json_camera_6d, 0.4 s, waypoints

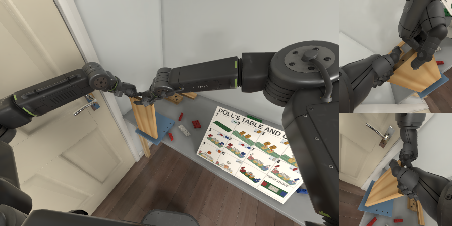R -87 -22 551, -1 67 74, -67 -55 50, 0, tips 61 72 58, 18 35 53, 4 34 54, -8 32 50, -17 32 45. L -176 -58 583, 0 67 74, -55 62 -56, 0, tips 62 -73 58, 17 -36 53, 5 -34 53, -8 -31 49, -18 -32 46. Base. Camera 1438, 0 -68 -73
{"right": {"position": [-0.087, -0.022, 0.551], "rotation": [-0.741, 0.491, -0.458, -0.671, -0.551, 0.496], "gripper": 0.000, "thumb": [0.061, 0.072, 0.058], "index": [0.018, 0.035, 0.053], "middle": [0.004, 0.034, 0.054], "ring": [-0.008, 0.032, 0.050], "little": [-0.017, 0.032, 0.045]}, "left": {"position": [-0.176, -0.058, 0.583], "rotation": [0.837, 0.402, -0.371, -0.547, 0.620, -0.563], "gripper": 0.000, "thumb": [0.062, -0.073, 0.058], "index": [0.017, -0.036, 0.053], "middle": [0.005, -0.034, 0.053], "ring": [-0.008, -0.031, 0.049], "little": [-0.018, -0.032, 0.046]}, "base": [0.000, 0.000, 0.000]}

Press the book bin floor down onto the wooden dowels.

{"right": {"position": [-0.086, -0.016, 0.559], "rotation": [-0.742, 0.488, -0.459, -0.670, -0.544, 0.505], "gripper": 0.000, "thumb": [0.062, 0.072, 0.058], "index": [0.018, 0.035, 0.053], "middle": [0.005, 0.034, 0.055], "ring": [-0.008, 0.032, 0.050], "little": [-0.017, 0.032, 0.045]}, "left": {"position": [-0.176, -0.051, 0.591], "rotation": [0.837, 0.400, -0.374, -0.548, 0.612, -0.571], "gripper": 0.000, "thumb": [0.061, -0.072, 0.058], "index": [0.017, -0.035, 0.054], "middle": [0.004, -0.036, 0.056], "ring": [-0.008, -0.031, 0.049], "little": [-0.018, -0.032, 0.046]}, "base": [0.000, 0.000, 0.000]}
